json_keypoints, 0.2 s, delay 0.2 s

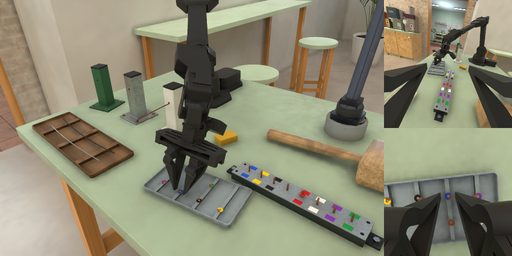R 461 -163 21, 30 0 -96, 13 -99 4, 23. L 327 202 204, 17 -98 -7, -98 -17 11, 66. Camera 758 180 419, -61 -62 -50, -69 72 -5
{"right": {"points": [425.2, -163.4, 135.2, 457.9, -142.1, 19.8, 463.6, -184.5, 21.5]}, "left": {"points": [307.4, 319.7, 212.8, 285.3, 194.2, 208.8, 369.5, 209.1, 199.7]}}

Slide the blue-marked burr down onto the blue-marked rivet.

{"right": {"points": [425.6, -163.3, 131.6, 458.3, -142.4, 16.0, 464.0, -184.8, 17.9]}, "left": {"points": [307.3, 319.6, 212.9, 285.4, 194.1, 208.7, 369.6, 209.2, 199.7]}}
